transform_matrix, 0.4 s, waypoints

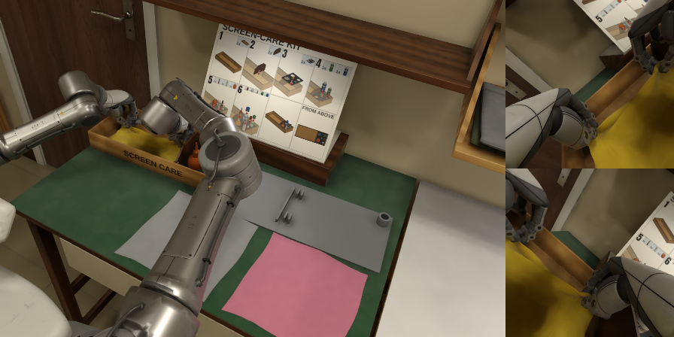R 785 96 37, 17 -1 -98, 98 10 17, 0, tips 18 46 133, 26 62 135, 7 62 135, -11 47 60. L 789 288 36, 18 0 -98, -97 16 -17, 0, tips 18 -48 132, 26 -61 135, 6 -58 134, -11 -47 60. Base. Camera -63 -428 800, 72 24 -65, 39 -92 9
right matrix: -0.099 0.980 0.174 0.785 0.995 0.102 -0.005 0.096 -0.023 0.172 -0.985 0.037; gripper: 0.000; thumb: 0.018 0.046 0.133; index: 0.026 0.062 0.135; middle: 0.007 0.062 0.135; ring: -0.011 0.047 0.060
left matrix: -0.160 -0.971 0.176 0.789 -0.987 0.162 -0.003 0.288 -0.026 -0.174 -0.984 0.036; gripper: 0.000; thumb: 0.018 -0.048 0.132; index: 0.026 -0.061 0.135; middle: 0.006 -0.058 0.134; ring: -0.011 -0.047 0.060
base: 0.000 0.000 0.000

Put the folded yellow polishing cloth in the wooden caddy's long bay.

right gripper: 0.021; thumb: 0.015 0.031 0.134; index: 0.025 0.070 0.135; middle: 0.007 0.070 0.135; ring: -0.011 0.044 0.070
left matrix: -0.160 -0.971 0.176 0.789 -0.987 0.162 -0.003 0.289 -0.026 -0.174 -0.984 0.036; gripper: 0.021; thumb: 0.015 -0.031 0.134; index: 0.026 -0.070 0.135; middle: 0.006 -0.070 0.135; ring: -0.011 -0.045 0.069
